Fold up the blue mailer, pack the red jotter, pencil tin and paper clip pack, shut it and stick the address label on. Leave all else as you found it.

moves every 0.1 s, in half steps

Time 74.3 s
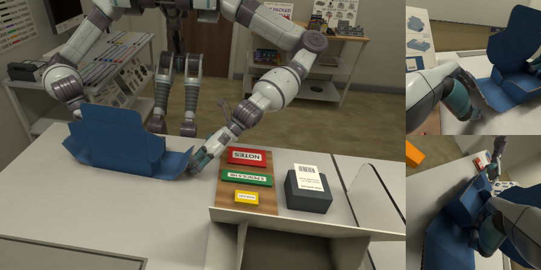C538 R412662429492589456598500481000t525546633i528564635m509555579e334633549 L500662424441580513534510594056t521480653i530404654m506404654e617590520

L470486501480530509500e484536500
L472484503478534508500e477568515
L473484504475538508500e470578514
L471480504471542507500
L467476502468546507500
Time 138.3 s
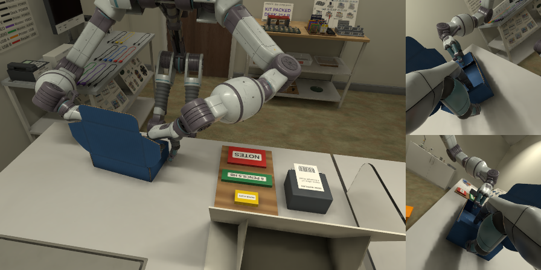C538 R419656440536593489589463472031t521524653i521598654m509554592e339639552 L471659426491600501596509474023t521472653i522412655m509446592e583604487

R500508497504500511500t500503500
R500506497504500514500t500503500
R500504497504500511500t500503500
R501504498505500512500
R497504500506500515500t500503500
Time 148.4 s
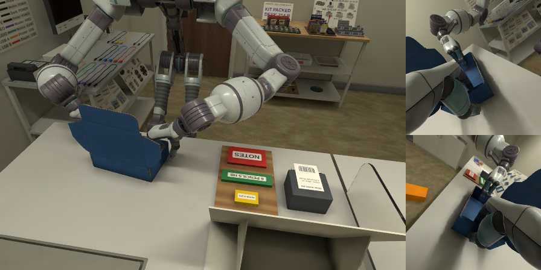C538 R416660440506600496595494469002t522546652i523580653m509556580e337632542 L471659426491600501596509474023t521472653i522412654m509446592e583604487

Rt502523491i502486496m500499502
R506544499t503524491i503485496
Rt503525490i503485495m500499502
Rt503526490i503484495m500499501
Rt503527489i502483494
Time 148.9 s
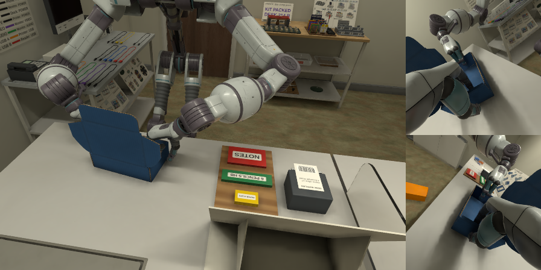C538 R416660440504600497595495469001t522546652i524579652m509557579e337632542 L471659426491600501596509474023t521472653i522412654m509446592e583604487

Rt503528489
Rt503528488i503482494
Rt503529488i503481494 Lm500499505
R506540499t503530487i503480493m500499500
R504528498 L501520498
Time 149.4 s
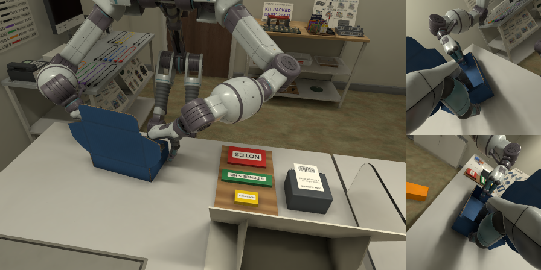C538 R416660440504600497595495469001t522546652i524579652m509558579e337632542 L471659426491600501596509474023t521472653i522412654m509446592e583604487

R503516500t504531487
R501502498 L503518500
R501490498 L503516500
R498488499497500487500 Lm499499505
R494492501493500476500i504478492
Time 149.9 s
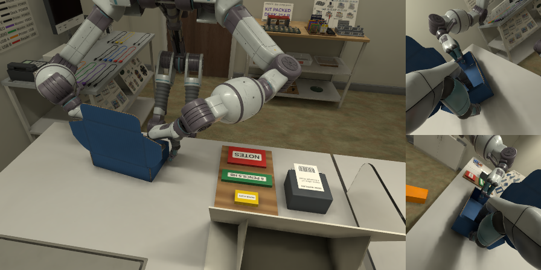C538 R416658440509600497595490470000t522548652i523580653m509557579e336632542 L472659426491600501596509474023t521472653i522412654m509446592e583604487

R493500502493500471500
R492502501492500472500
R494508501496500483500
R498514499499500492500t503533486i504474490
R501516498 L500518500m500499505
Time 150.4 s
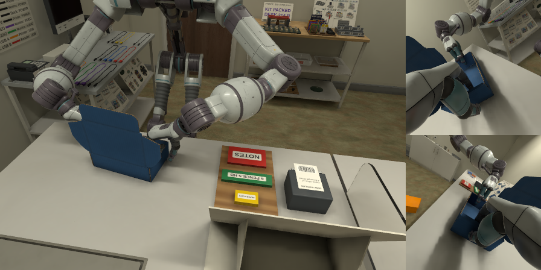C538 R416659441524597492592475471000t522548652i523580653m509557579e336636550 L471659426491600501596509474023t521472653i522412654m508446593e583604487

R504518498
R504518498502500501500
R507522498505500504500 L502520501
R507526498503500505500
R508530496503500505500
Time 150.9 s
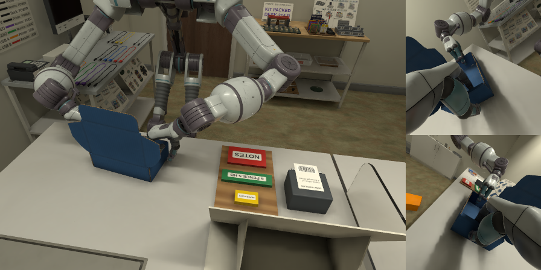C538 R415660441520598492593478471000t522549652i524579653m509557578e336635549 L471659426491600501596509474023t521472653i522412654m508446593e583604487

R508534496506500505500
R511536496506500505500 L500522500
R511540496505500507500 L501522498
R511544496
R511544496506500502500
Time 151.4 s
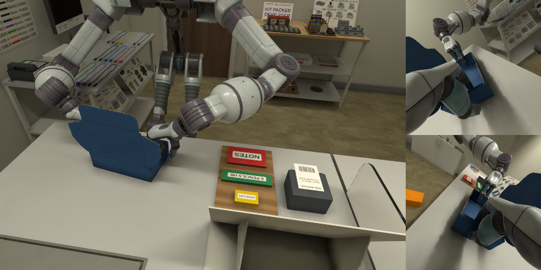C538 R415660441515599494594484470000t522549652i524577652m509558577e336634547 L471659426491600501596509474023t521472653i522412654m508446593e583604487

R511544496504500501500
hold
hold
R511546496506500499500 Lm500500505
R511548496
R510552498504500501500
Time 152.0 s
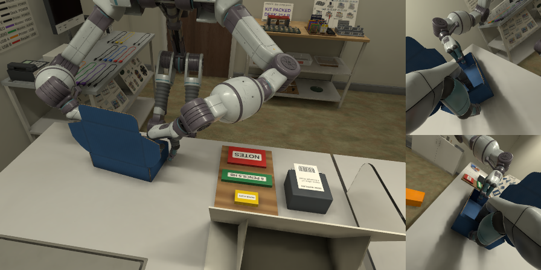C538 R416660441514599494594485470000t522549652i524576652m509557576e336634546 L471659426491600501596509474023t521472653i522412654m509446593e583604487

R510554498
R510556498506500502500 Lm500499504
R510558498
hold
hold
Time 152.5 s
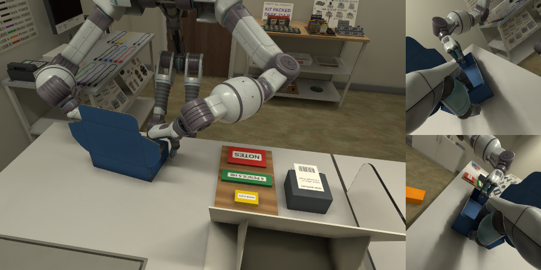C538 R415660441512599494595487470000t523549652i524575652m509557576e336633546 L471659426491600501596509474023t521472653i522412654m509446593e583604487

hold
Rt502527489i502485495 Lm499500504
Rt501521492i501491497m500499502
Rt501517494i501495498
Rt500514495i500497499
Rt500513496i500499500 Lm500499504
Rt500512497i500501501
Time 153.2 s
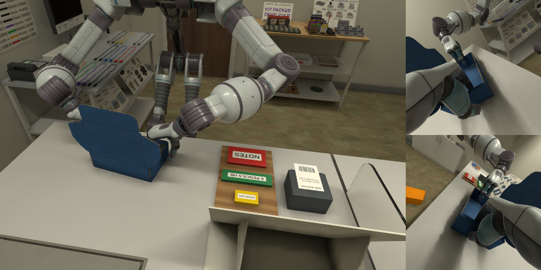C538 R416660440512599494595487470000t522548652i524575652m509557576e336634546 L471659426491600501596509474023t521472653i522412654m508446592e583604487

Rt500511497i499502501
Ri499503501
Rt500512496
Rt501512497i500502500m500499503
hold
Rt500511497i500501500
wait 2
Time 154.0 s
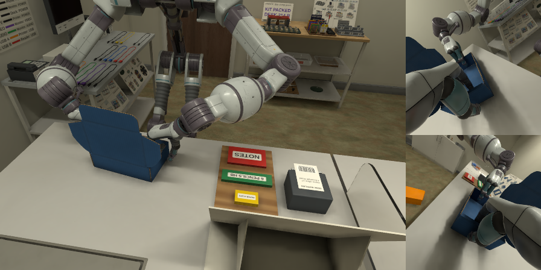C538 R416661440512599493595487470002t522545653i524579653m509557576e337634546 L471659426491600501596509474023t521472653i522412654m509446592e583604487

hold
Lm500500505
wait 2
R503548500t501516495i501496499
R503542500t501522492i501490497
R503536500i501490497
R504530501t502522492
hold
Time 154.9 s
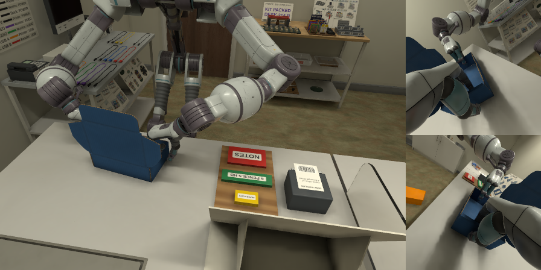C538 R416661440512599494595487470000t522546653i524573652m509557576e337634546 L471659426491600501596509474023t521472653i522412654m509447592e583604487

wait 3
R504534498
R504538498 Lm499499505
R504542501
R504546501
R503552500
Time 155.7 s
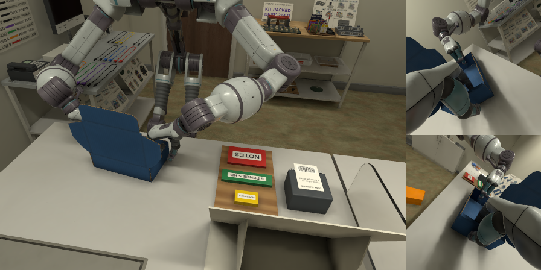C538 R416661440512599493595487470000t522546653i524573652m509557576e337634546 L471659426491600501596509474023t521472653i522412655m508446592e583604487

R503554500
R503556500
L500522497m500499505
hold
Lm501498505
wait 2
Rt500511496i500498499m500499502
Rt500499500i500499500m500500501
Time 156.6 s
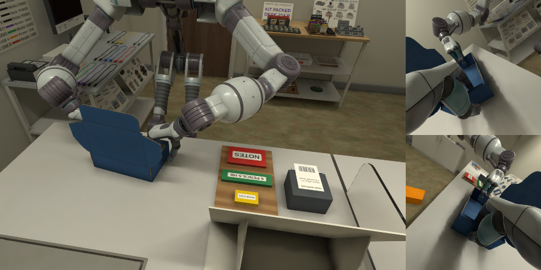C538 R416661440512599493595487470000t522546653i524573651m509557576e337634546 L472659427491600501596509474023t521472653i522412654m509446592e583604487

Ri500501500 Lm499499505
Rm500500501
Rt500501499i500502500
Rm500500502
R496552502508500499500t500502499m500499503
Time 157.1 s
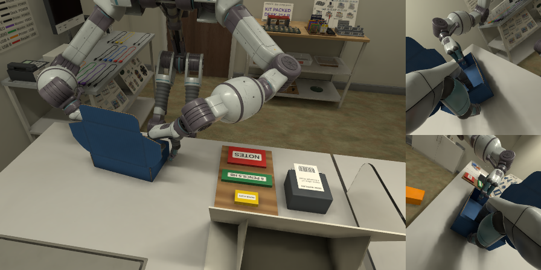C538 R417661440512599493595486470004t522541654i524574651m509557574e337634545 L472659426491600501596509474023t521472653i522412654m509446592e583604487

R496552502510500503500
R496552502511500506500t500503499i500499500m500500504
R496552502509500508500t500504499i500498500m500500506
R495552503509500505500i500497500
R495550503509500505500i500497500m500500507
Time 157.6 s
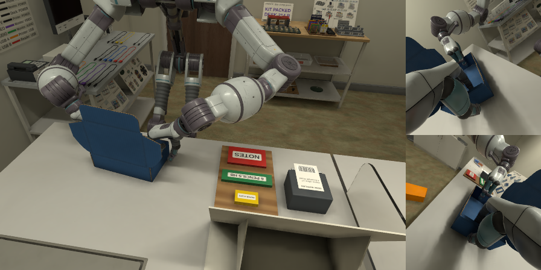C538 R417661440507600495595492470002t522542653i524573652m509556573e337633543 L472659427491600501596509474023t521472653i522412654m509446592e583604487

R496550502511500506500t500504500i500497500m500500508
R496550502511500506500m500501509 Lm499500506
R496550502511500506500i500497500
Rm499501510
Ri501496499m499501510
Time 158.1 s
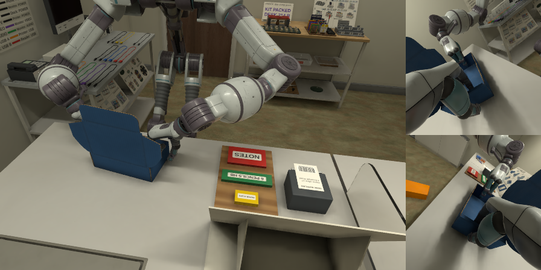C538 R417661440502600497595497470000t522543654i524572652m509556574e337632541 L472659427491600501596509474023t521472653i522412655m508446593e583604487

R496550502m499502511
Ri501496499m500502511 Lm500499505
Rt501503499m500502512
Ri500495499m500502512
Ri500495498 Lm500499505
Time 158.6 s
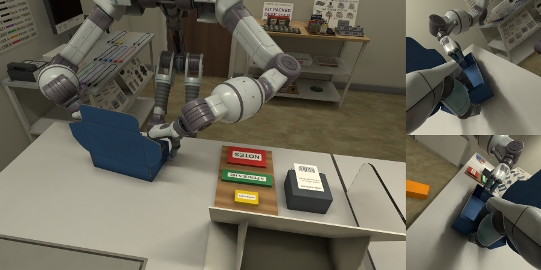C538 R417661440502600497595497470001t522543654i525571652m509557577e337632541 L472659427491600501596509474023t521472653i522412655m508446593e583604487

Rt501503498m499502511
hold
Ri501495498 Lm500499504
Rt501504499i501494498
R493546502507500498500t501500499i500498498m500501511
R493544502505500494500t501493499i499506500m500502514
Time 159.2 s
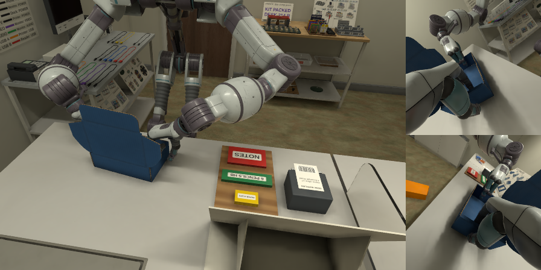C538 R417661440503600496595496470001t522542652i525571652m509557578e337632542 L472659426491600501596509474023t521472653i522412655m509446592e583604487

R493540502506500492500t500488499i498511501m500502518
R493540502506500492500t499488500i498513502m499502525
R497546500t499493501i499509502m499503523
R498552499i499505502m499504522
R503558497m499506525
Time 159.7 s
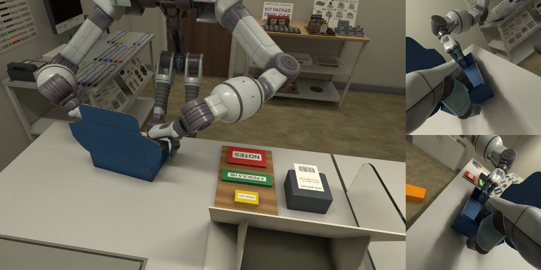C538 R416660441509599493595490470020t522530653i523585655m509555587e336633545 L471659427491600501596509474023t521472653i522412655m509446592e583604487

R504562498t500501501m498506525
Rm498508525 Lm500499505
R505564497
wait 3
Rm498511522
hold
hold
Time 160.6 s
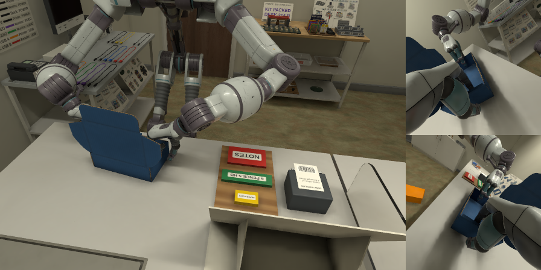C538 R416659441510599492595488470018t522531654i522586655m509553591e336633546 L471659427491600501596509474023t521472653i522412654m509446592e583604487

R507556495
R507548495m498511522
R507540495
R508532496 L501522496
R510526498
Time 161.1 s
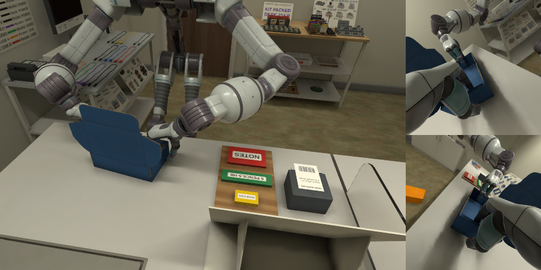C538 R415658441510599494595489469018t522531654i524586655m505553597e335633545 L471659427491600501596509474023t521472653i522412654m509446592e583604487

R511518496i500499500m501510517 Lm499499506
R510512498i500499500m500510516
R508508499i501499500m500510512
R508510499m501507507
Ri498500499m501507509
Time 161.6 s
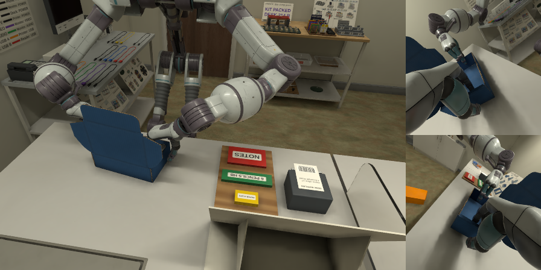C538 R415657441509600497595491470020t522531654i529586656m504557604e336632543 L471660426491600501596509474023t521472653i522412654m508446592e583604487

R506512499i498499499m500505506
Ri499499500m499507503
Ri499500500m500505498
Ri499500500m500503498 Lm500498507
R504510498i500500499m500502499 L500520500
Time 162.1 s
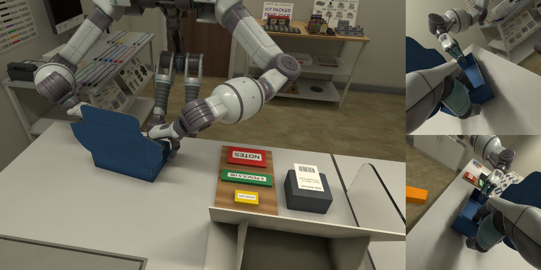C538 R416657441508600497595491470021t522531654i530585655m504559601e336632543 L471660426491600501596509474023t521472653i522412654m508446592e583604487

R504506498m499501500 L500514500
R504502498m500501499 L500506500m500498507
R504498498i499500500m500500498 L500498500
R501496498i498500500m499499497 L499494502
R501494498i497500500m497498497 L497490500
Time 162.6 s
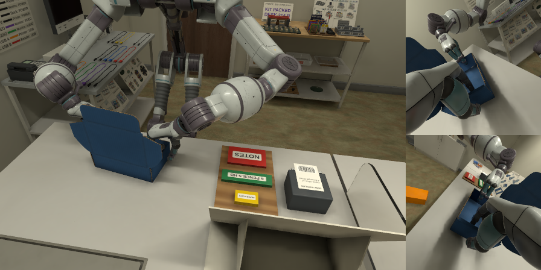C538 R416656440508600498595492470021t522531654i530585655m504559598e336631542 L472658426491600502596509474024t521472653i522412655m508445599e584604487

R503492500i496500500m496498497 L498486499m500501500
Ri495500500m497497496 L500490500m500501498
Ri495500500m497497497 Lm500501497
Ri495500500 Lm500501497
Ri495500500 L500502500m500501497
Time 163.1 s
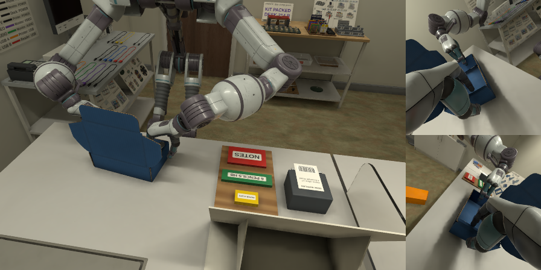C538 R417655440507600498595492470018t522531654i527585655m501553592e336631541 L471656426491600502596509474023t521472653i522412654m509446595e583603487

Ri494500500 Lm500500497
Ri494499499m499501501
Rm499501501
Ri495497499m499501501
hold
Ri496496499
Ri496495499m500502502
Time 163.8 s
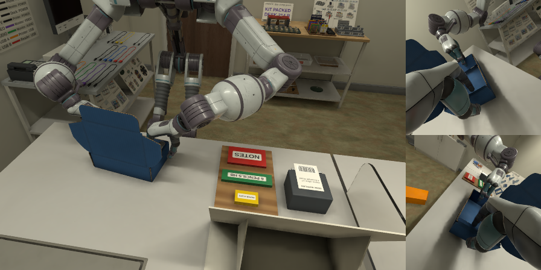C538 R417655440507600498595492470018t522531654i523588655m500551589e336631541 L471656426491600502596509474023t521472653i522412654m509446593e583603487

Rm500503503 L502502501
Ri497494499m500502502
Rm500503504
Ri498493499
Rm500502503
Rt500504500i505498500m500504505
R500504500t500506500i507499500
R498508499500498500500i507499500
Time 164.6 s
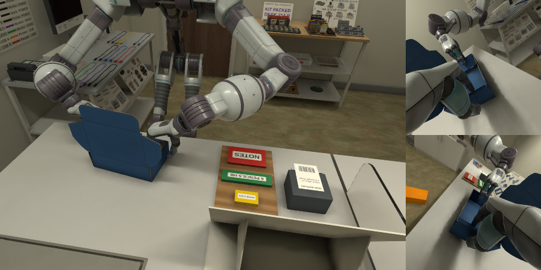C538 R417655440507600498595492470015t522534654i527588655m501552590e336631541 L472656426491600502596509474023t521472653i522412654m509446593e584603487

R498508499t499505500i503500500m500503503
R500508500500498497500t500505500 L500504500
R500508500t500505500 L500508500
R498510499t500501499i498499499m501501501 L500512500
R501510498t501512496i499486497m502501499 L500514500
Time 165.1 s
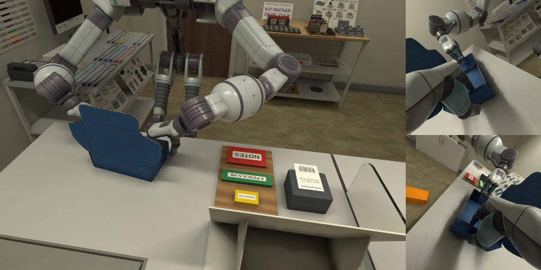C538 R416657440509600498595491471011t522540654i530589655m501554592e337632542 L472658426491600502596509474023t521472653i522412654m509446593e583603487

R501512498t502524491i500473492m503500497 L500514500
R500512500t504532486i502466488m503499496 L500512500
R500512500t503526489i501475491m503499496 L500512500
R502512501t502525489i497480492m502500496 L499516502
R500516503i493481493m502500496 L500516500
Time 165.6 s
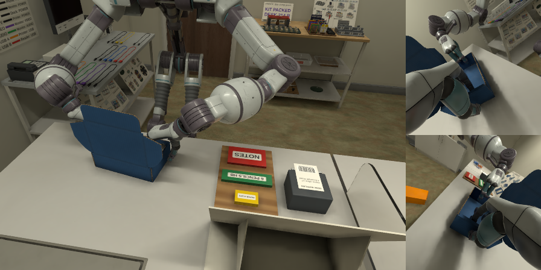C538 R416659440509600497595491471000t525551650i535574652m506553587e337632542 L471660426491600502596509474023t521472653i522412654m509446591e583604487

R502520501m502500496 L500516500
R501522498t502523490i497479491m501500496 Lm500500504
R503526497i498478491m501500496
R501530496i499478491m500500497
R501534496m501501498 Lm499500505
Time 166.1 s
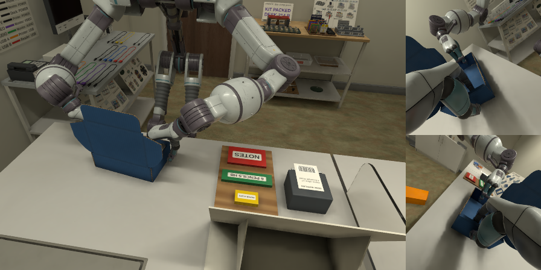C538 R416659441509600497595490471000t521552649i528574652m508554580e337632543 L471660426491600502596509474023t521472653i522412654m509446590e583605487

R502536494
R502540494 Lm499499505
R502542494m500501499 Lm500499506
hold
hold
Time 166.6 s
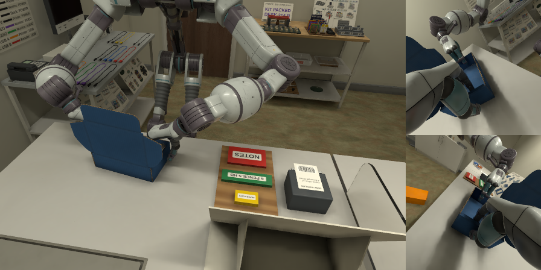C538 R416660440510599497595490471000t522552649i529574652m508556579e337633543 L471659426491600501596509474023t521472653i522412655m508446592e583605487

hold
R504540495503498505500
R504542495
R504544495505500507500
R504546495504500508500
R507546495504498508500 Lm500498505
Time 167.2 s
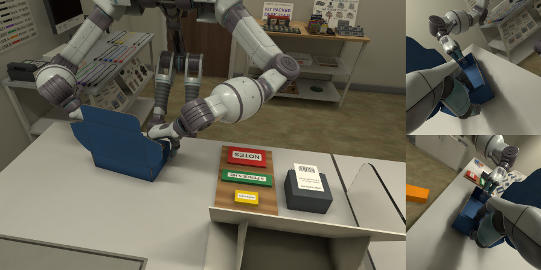C538 R416660440506600498595493471000t522552649i529574652m508556578e337632542 L471659426491600501596509474023t521472653i522412655m508446592e583605487

R507548495505498507500
R507550495505500507500
R507550495505500507500
R504548495505498507500 Lm500499505
R504548495
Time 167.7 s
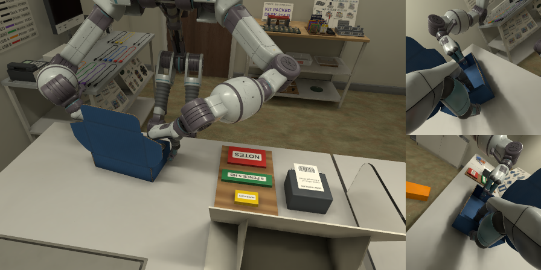C538 R417660440502600498596497471000t522551650i529574652m508555577e338632540 L471659426491600501596509474023t521472653i522412655m509446592e583605487

hold
hold
R504550495t501512495i499489496m500500501
R504552495t500501500i500499500 Lm499499505
R503552497t500500499i500501500m500500501
R500550497t500502500
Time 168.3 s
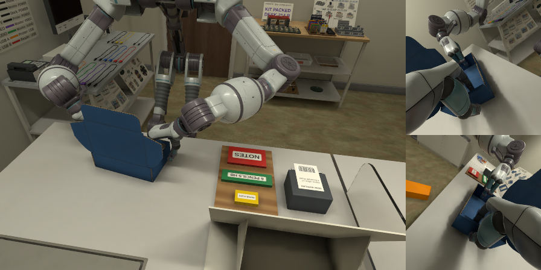C538 R417662440502600498596498472000t522546651i528573651m509556573e338632540 L472659426491600501596509474023t521472653i522412655m508446593e583605487

Rt500503499i500503501m500500503
Rt500503499m500500505
R497544500t500501498i500505500
R494540501i500503500m500501506
R494538501i500501500m500501507 L500518497
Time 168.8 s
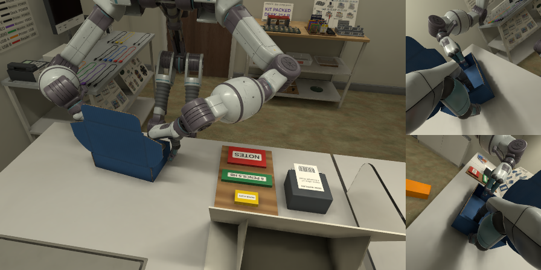C538 R418662440501600498596498472003t522543650i528578652m509555572e338632539 L472659426491600501596509474023t521472653i522412655m508446593e583605487

Rt500503499i500498500m500501508
R494534501
Ri500497500m499501509
R497534500m499500508 Lm500500504
R497532500t500503499m499500508
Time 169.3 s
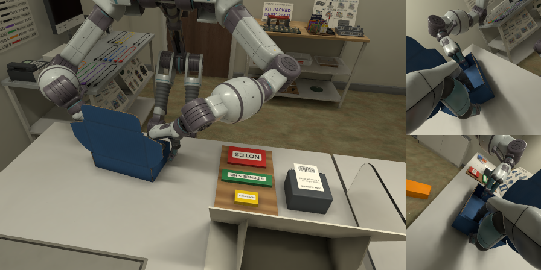C538 R418662440501600498596498472001t522544650i528575652m508556574e338632540 L472659426491600501596509474023t521472653i522412655m508446593e583605488

R496524499t501503499m500500508
R496514499m500500509
R497504500 L500510497
R497496500 L500504497
R498488499m500501504 L500498497m500499504e501490496
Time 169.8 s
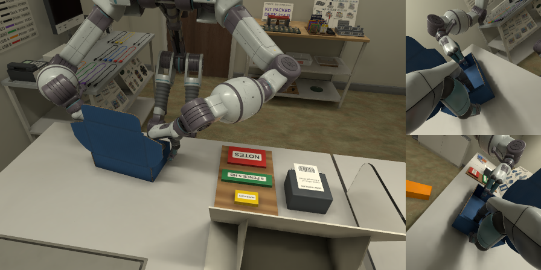C538 R417660440501600499596499472000t522546649i528575652m508556582e338631539 L472659426491600501596509474023t521472653i522412654m508446594e583604487

R498480499m501499501 L500492500
R498476499t500500501i501499499m500500496 L500488500
R499478502m500500494 L500488500m500500499
R500486500 L500492500m500501497
R500496500i500499500m500500497
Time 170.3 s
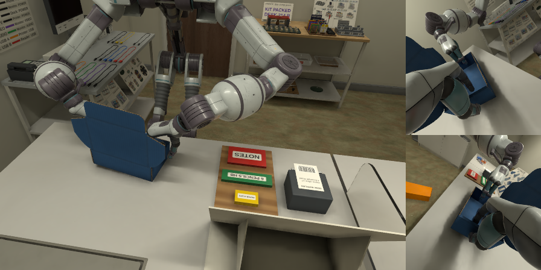C538 R417655440501600500596499471000t522546650i529575652m508556578e337629538 L471656426491600502596509474023t521472653i522412654m509446595e584602487

Rt500500499 Lm500500498
hold
hold
hold
R500508500t500499500
R500514500
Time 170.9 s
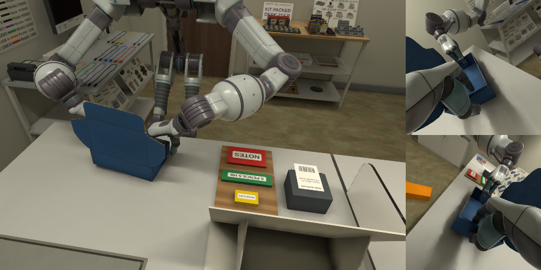C538 R417656440501600500596499472000t522545650i529574652m508556577e337629538 L472656426491600502596509474023t521472653i522412654m509446593e584602487

R500516500
R500514500
R500516500
R500514500
R502510501
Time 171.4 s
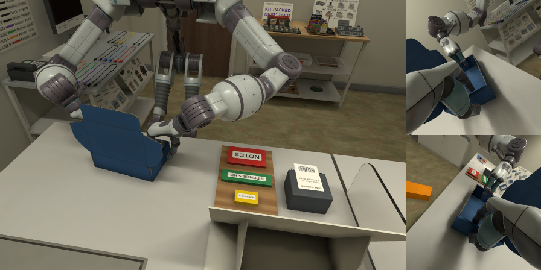C538 R417659440501600500596499471000t522544650i529574652m508556577e337631539 L472656426491600502596509474023t521472653i522412654m509446593e584602487

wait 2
Rt500501500
hold
Rt500492502i498507502m500499506
Rt499483503i496512502m500497509 L500500500
Rt500483503i495512502m500499508
